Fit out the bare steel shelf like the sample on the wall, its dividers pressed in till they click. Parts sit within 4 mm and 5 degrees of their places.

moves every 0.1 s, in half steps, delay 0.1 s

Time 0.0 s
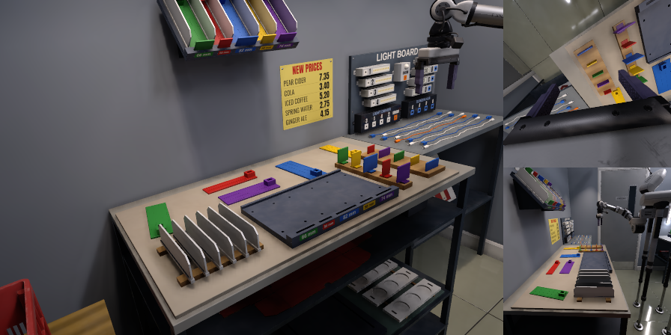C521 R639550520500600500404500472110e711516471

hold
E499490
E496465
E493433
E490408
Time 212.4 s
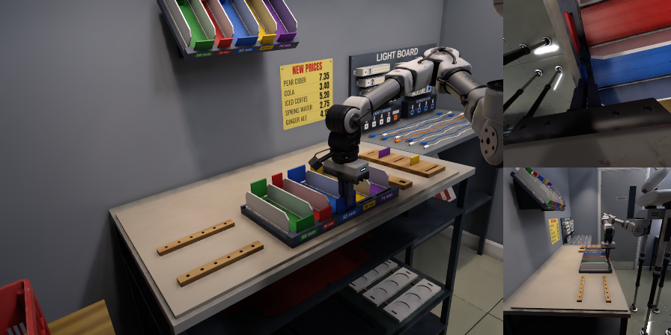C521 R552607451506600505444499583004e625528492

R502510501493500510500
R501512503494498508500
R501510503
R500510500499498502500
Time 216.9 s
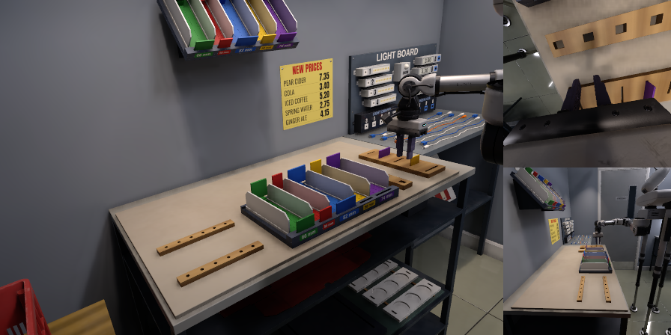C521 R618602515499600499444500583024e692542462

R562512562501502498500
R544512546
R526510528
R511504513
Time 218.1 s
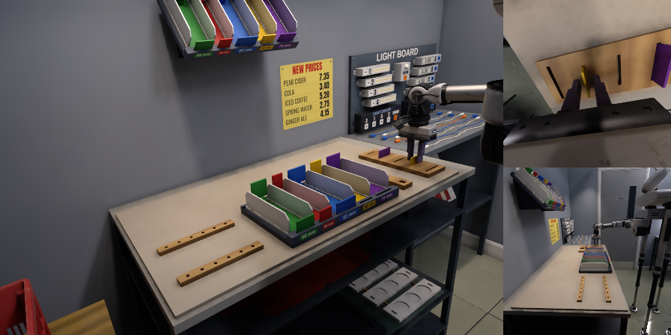C521 R634613530500600499445501584024e692548462

hold
hold
R500498500500500500476
hold
hold
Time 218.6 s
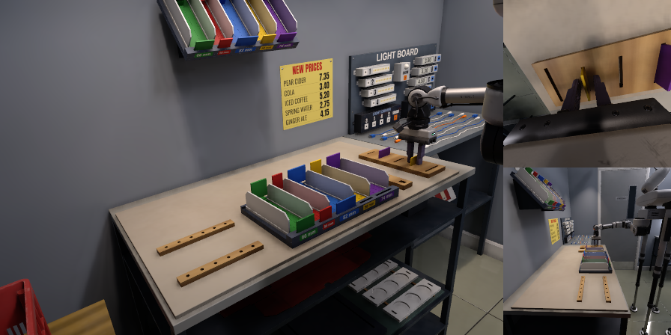C521 R633614530500600500445501584024e692549462

hold
hold
hold
hold
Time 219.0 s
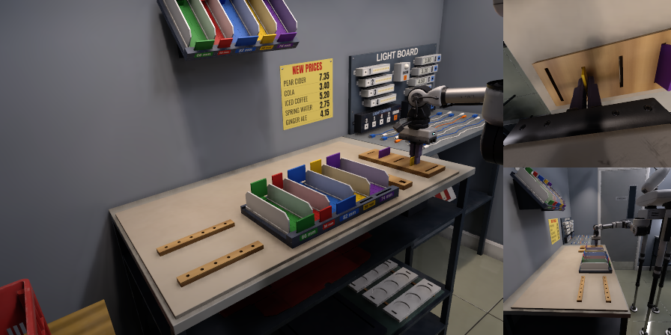C521 R634614529500600499445501584005e693549462

hold
hold
hold
R500474500
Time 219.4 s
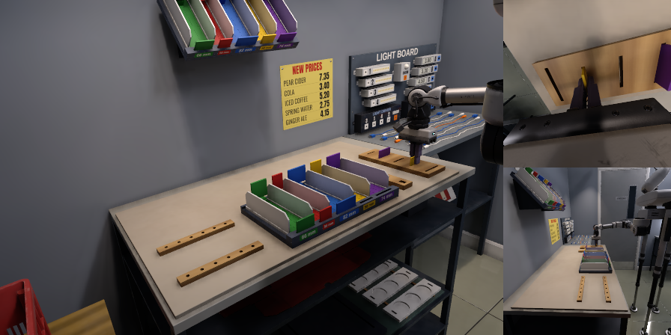C521 R634614529500600499445501584004e692549462

R498450499
R490444490
R478454477
R462462457501500498500
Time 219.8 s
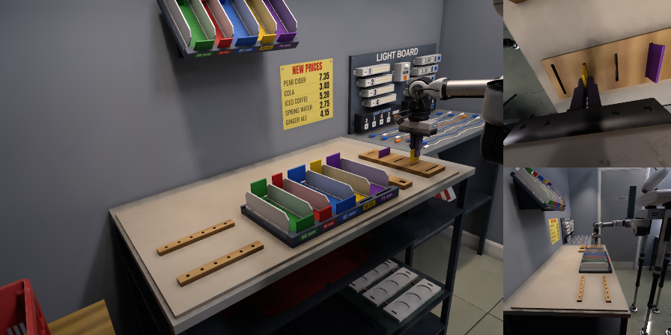C521 R633606529500600500445500584004e692544461

R444466439502500496500
R432470428
R429474424501500498500
R429476424501500498500
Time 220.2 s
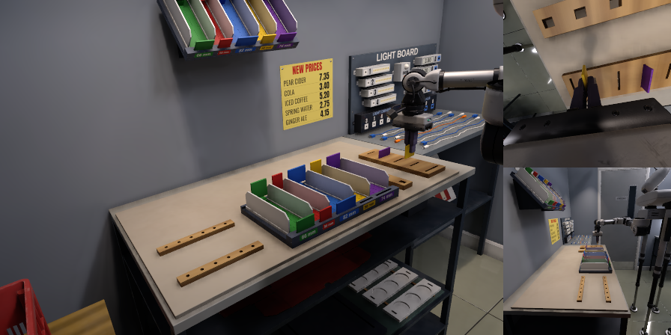C521 R622598517502600501445500584004e692539461

R428476423502500496500
R428480423
R429482424501498498500e467480528
R429484424501500498500e460480533
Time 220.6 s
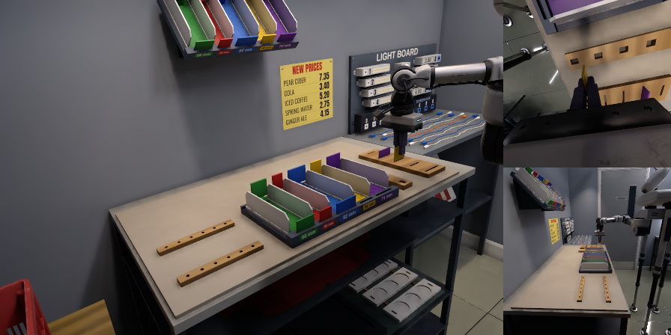C521 R606593500504600503445500584004e687532464

R429486424502500496500
R429488424
R429492426501500498500
R429496426501500498500e425478544
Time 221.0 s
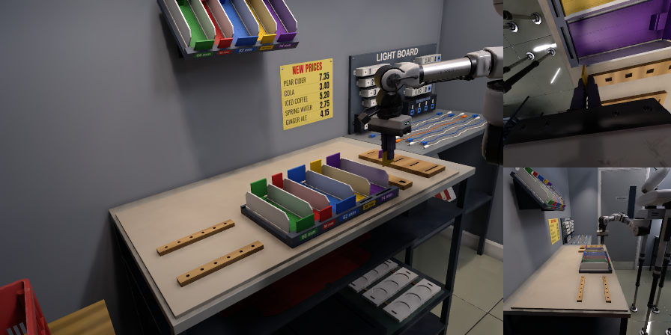C521 R591590484507600505445500583004e676527472

R429500426503500499500e416508555
R435508431503500499500e415516552
R443520440501500498500
R460536456
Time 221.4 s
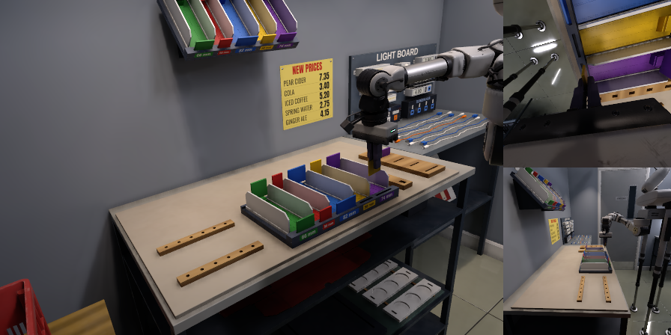C521 R575590468508599507445499583004e659526483

R476546473
R488550489
R497548496
R500530500
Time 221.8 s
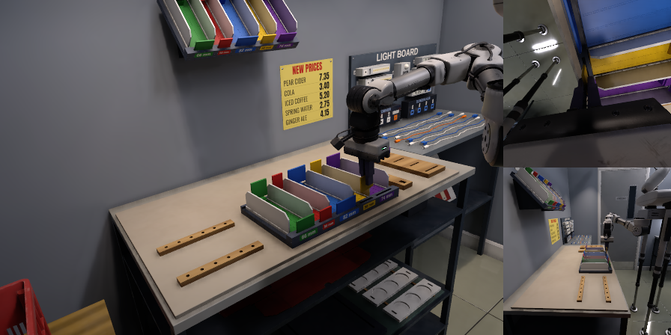C521 R569599462509599506445500584004e648528488

hold
hold
hold
R500502500
R500506500
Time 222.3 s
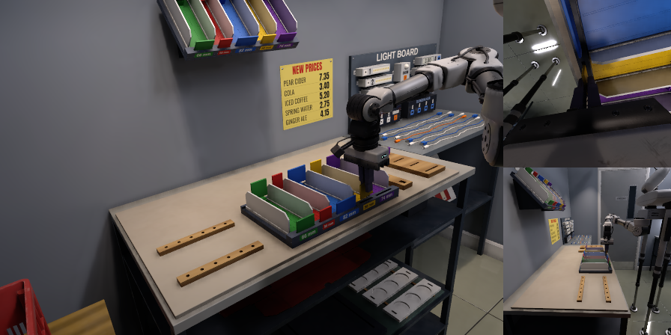C521 R569603462509599506445499583004e648529488

R502508501
R502510501
R500512500
R498508499501500498500
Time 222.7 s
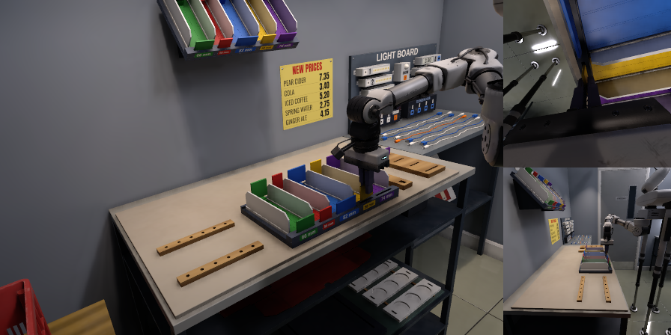C521 R569605462509599506445499583004e648530489

R495504497
R496504498498500504500
R500506500494500511500
R502506501491500513500
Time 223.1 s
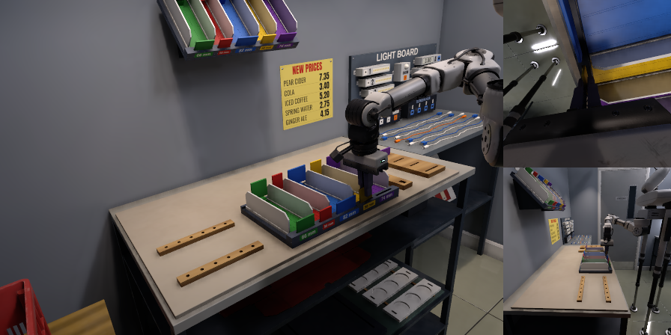C521 R569606461507600506445499583004e649532489

R502508501493498510500
R502510501496496507500
R502512501497496505500
R502510501498496504500
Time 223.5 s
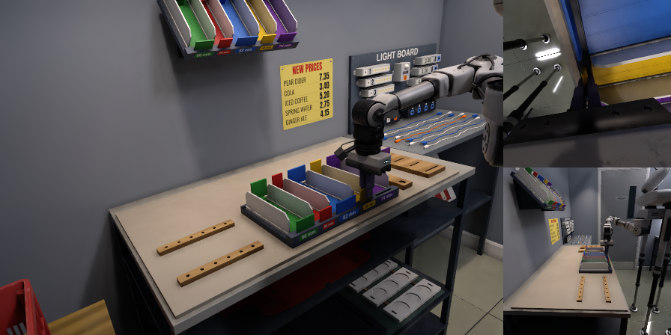C521 R569608462501600501444499583004e654535488

R501506503
hold
R499502502
hold
R499500502500500500510
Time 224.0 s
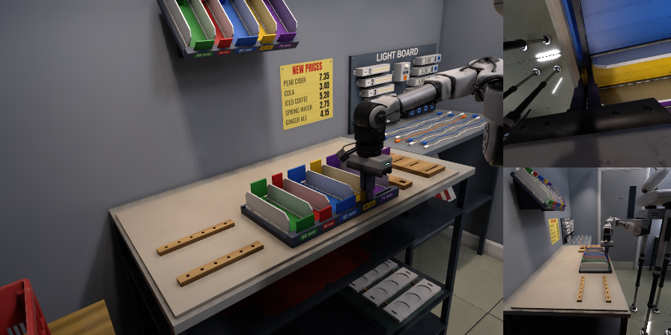C521 R569609462499600500443499582004e655537488

R499500502500500500505
hold
hold
hold
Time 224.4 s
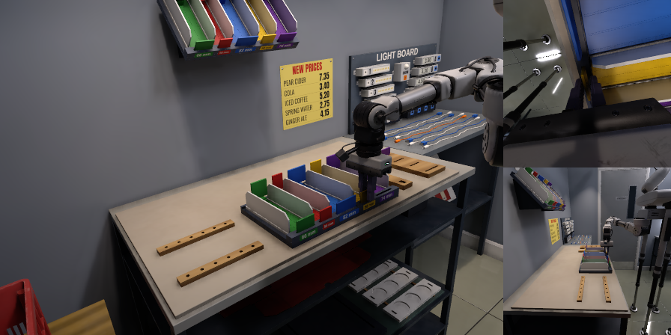C521 R569609462500600500443500582014e655537488

R501500498
hold
hold
hold
R500484500500500500512
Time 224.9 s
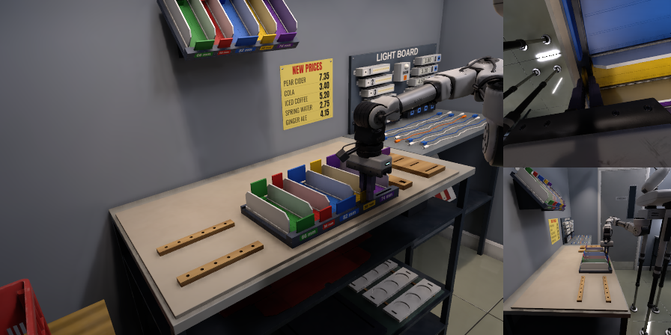C521 R569609462499600500443499582008e655537488

R500468500
R500460500
R500458500
R500458500
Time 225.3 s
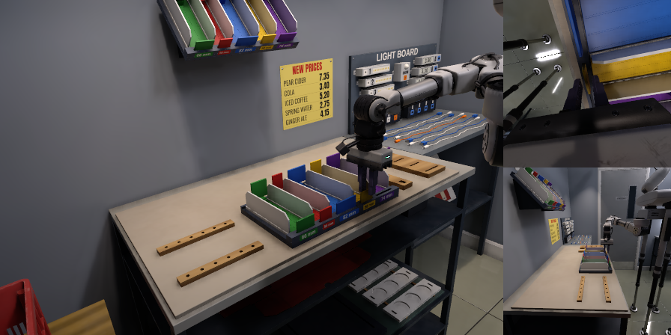C521 R569604462499600500443499582020e656534487

R501464503
R507474513
R514484528500500500504
R526492553
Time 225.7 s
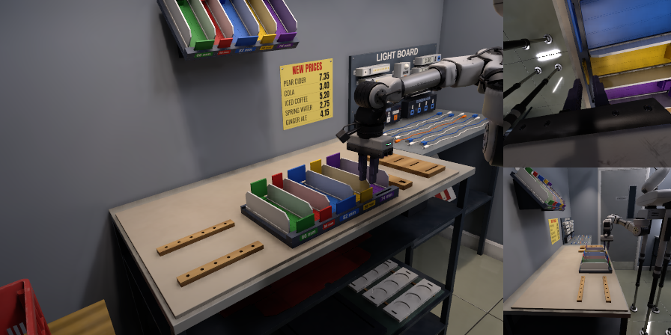C521 R570596463499600500442499582020e658531485

R536498573
R543502589
R546504592
R546506592500502500500
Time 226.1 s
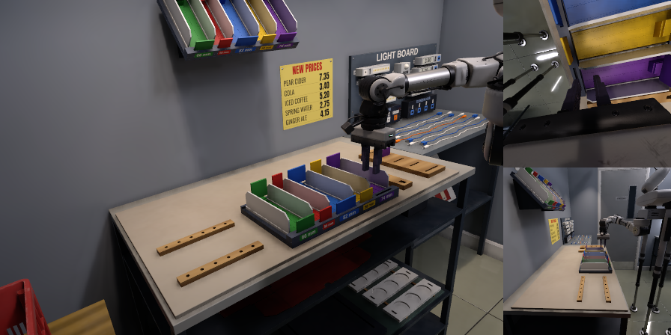C521 R577595477499600500443499582024e668534480

R545508594
R547510595
R546510592
R546510592
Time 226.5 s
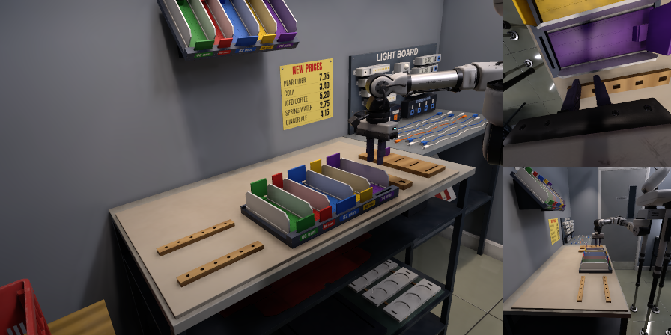C521 R587597498499600500443500582024e676538476

R546512592501502498500
R545512594
R545512594
R546512592
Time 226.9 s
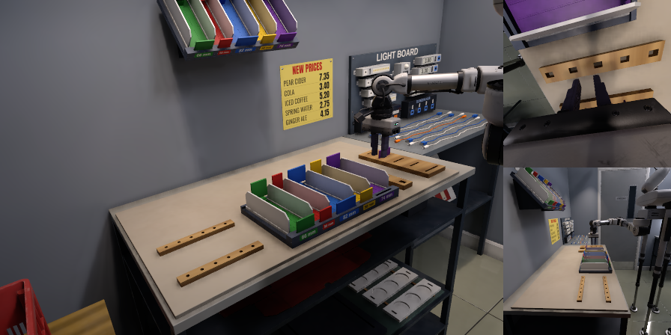C521 R598599518500600499444500583024e677541476

R546512592
R545512594
R545512594
R541512585502502501500
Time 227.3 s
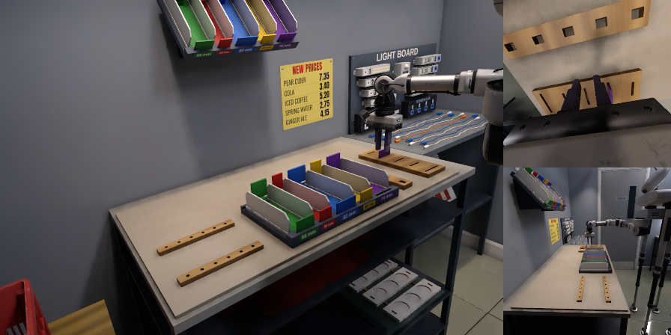C521 R609603540500600499444501583024e674544479

R536510573
R526508553
R514506533501500498500
R505504516
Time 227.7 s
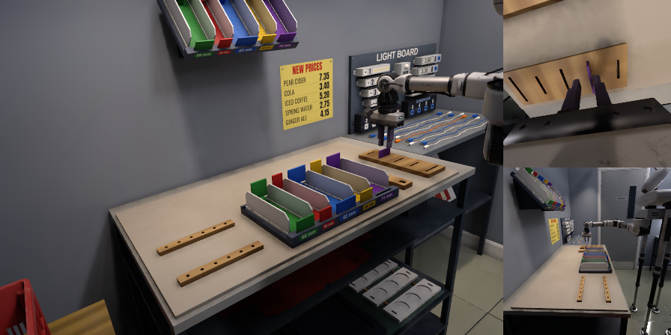C521 R616605554500600499445500583024e670546482

hold
hold
hold
R500522500
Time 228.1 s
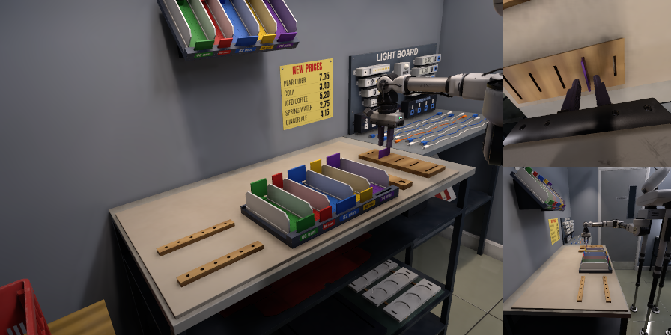C521 R617605555500600500445500583024e669546482

R498544499
R498548499
R500534500
R500516500
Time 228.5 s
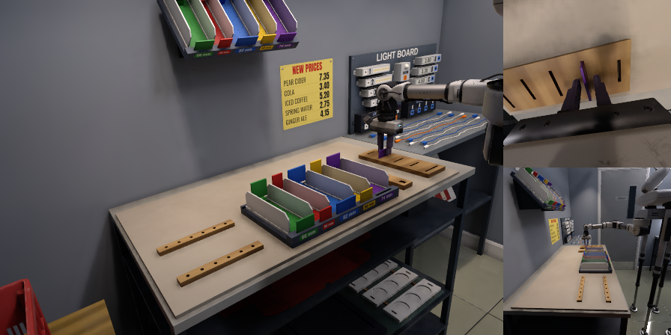C521 R616613555500600500445500583024e669549482

hold
R500500500
R500500500500500500476
hold
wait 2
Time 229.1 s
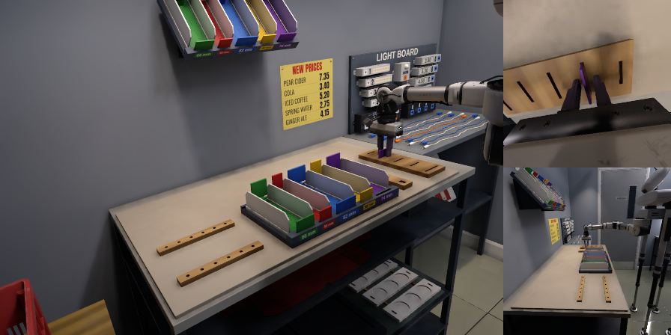C521 R616614555500600500445500583023e669550482

hold
hold
hold
hold
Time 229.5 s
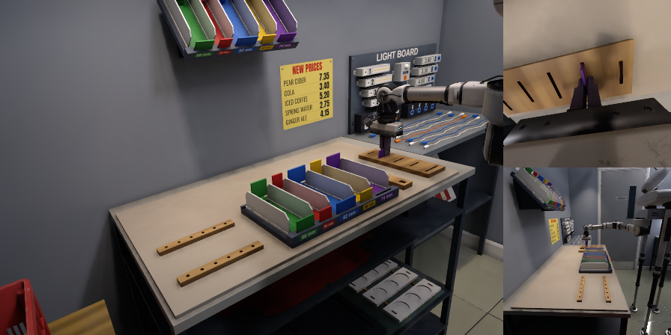C521 R617614555500600500445500583004e669550482

hold
hold
hold
hold
R500472500
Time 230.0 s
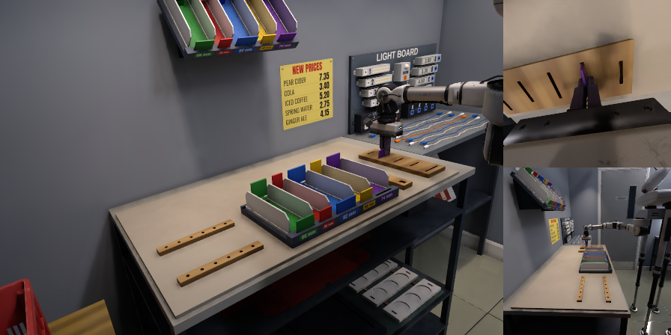C521 R617614555500600500445501583004e669550482

R499446497
R496442486
R490452472
R480462448501500498500
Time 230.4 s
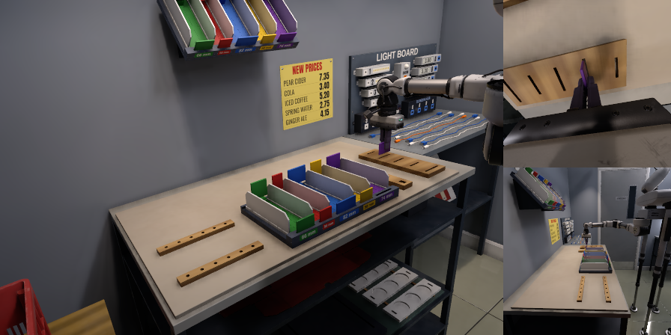C521 R616606554500600500445500583004e670546482

R472466424
R468470411501500498500e532482474
R467472408501500498500e526482477
R466476407e523482478
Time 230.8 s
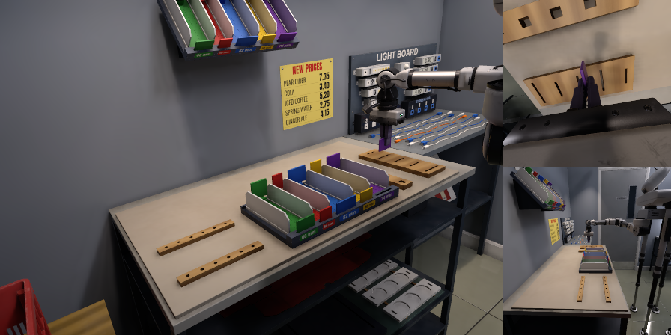C521 R611598540501600502445499583004e676541477

R464478406499500497500e516482483
R467480405
R467480405501500498500
R466482407501500498500
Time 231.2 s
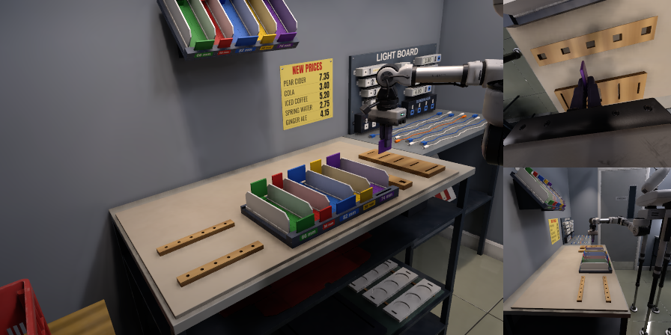C521 R603593520503600503445500583004e679537473

R464484406501500498500
R466488407499500497500
R466490407499500497500
R466494407501500498500
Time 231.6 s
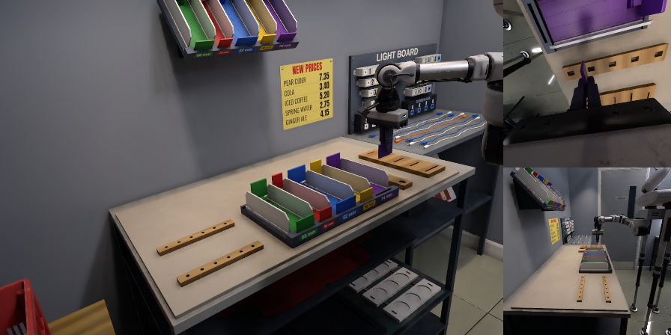C521 R596589500505600504445499583004e679532471

R466500407501500498500
R470514416
R472530429501500498500
R480560448
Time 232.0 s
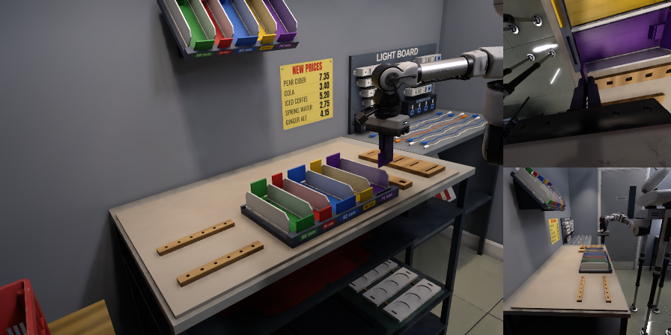C521 R588590480506600505445499583004e675528474

R487578466
R493556483
R498520495
hold
